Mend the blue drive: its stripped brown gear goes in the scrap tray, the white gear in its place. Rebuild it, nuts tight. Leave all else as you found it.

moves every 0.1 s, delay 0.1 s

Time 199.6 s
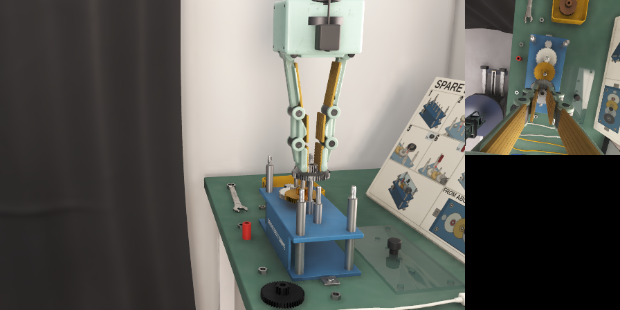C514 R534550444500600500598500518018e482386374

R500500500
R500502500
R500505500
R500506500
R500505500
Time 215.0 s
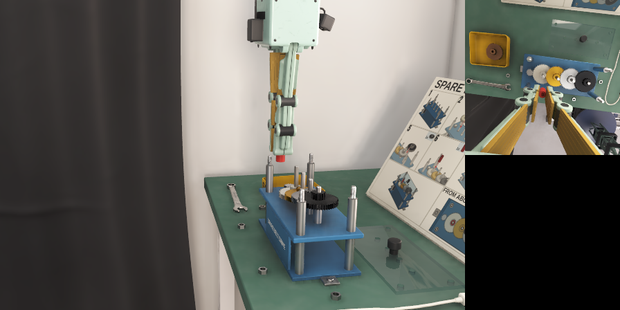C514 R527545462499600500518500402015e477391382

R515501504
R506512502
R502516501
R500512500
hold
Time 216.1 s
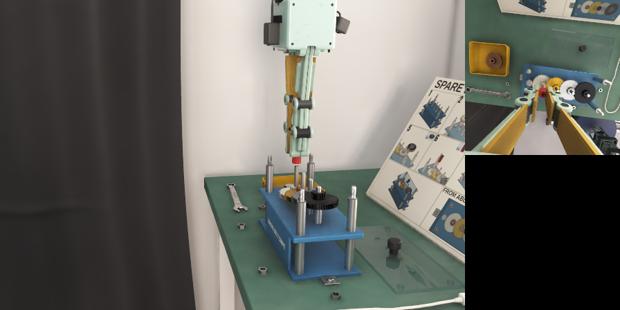C514 R531549464500600500518500402015e480394384

R500506500
R500505500
R500507500
R500507500
R500506500
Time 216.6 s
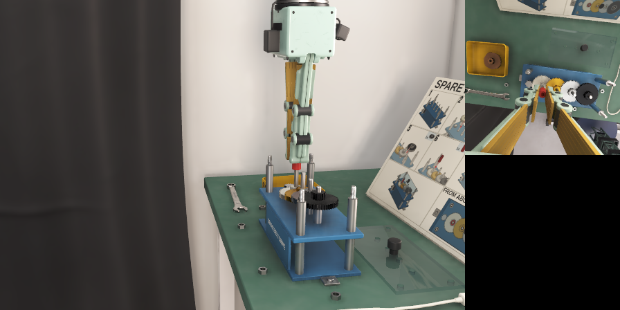C514 R531552464500600500518500402015e481396385

R500506500
R500506500
R500506500
R500506500
R500505500
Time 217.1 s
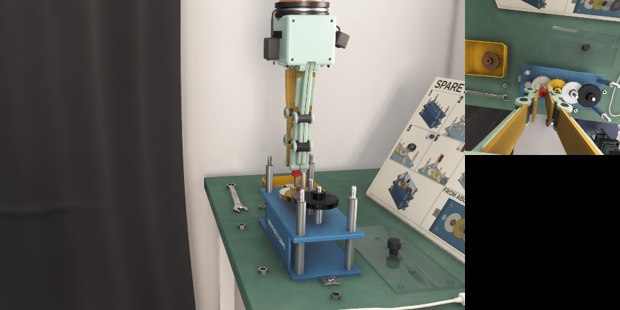C514 R531555464500600500518500402015e481398386

R500505500
R500506500
R500506500
R500506500
R500505500
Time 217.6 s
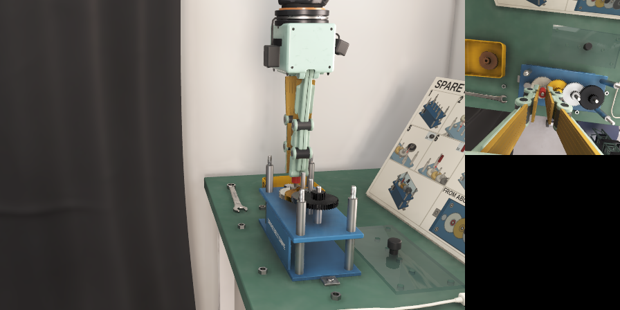C514 R531558464500600500518500402015e482399387

R500504500
R500502500500500500515
R500501500
hold
hold
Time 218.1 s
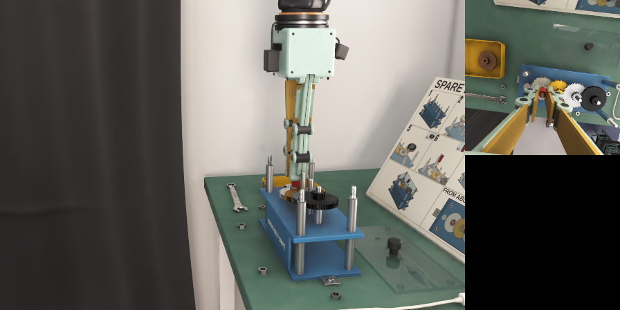C514 R531560464500600500518500402023e482400388

hold
hold
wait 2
R500492499
R500483499
R500470499
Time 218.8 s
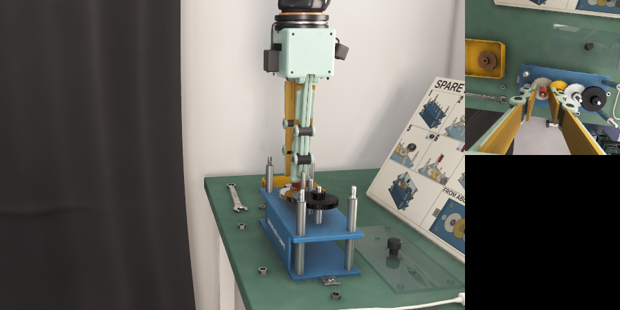C514 R531558464500600500518500402030e481398386

R502465499500500500504
R509471495
R519485489500500500500
R533505480
R543521472
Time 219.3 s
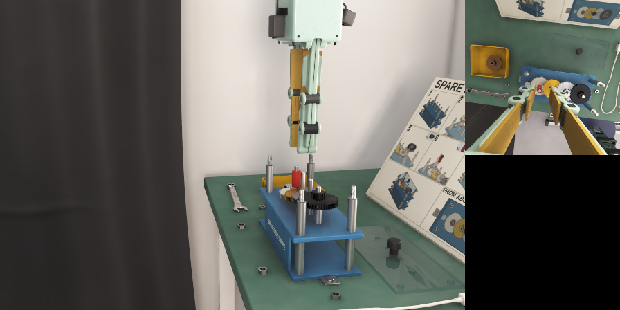C514 R536546461500600500518500402034e483393380

R549536469
R550544468
R548548469
R545547471
R535536477
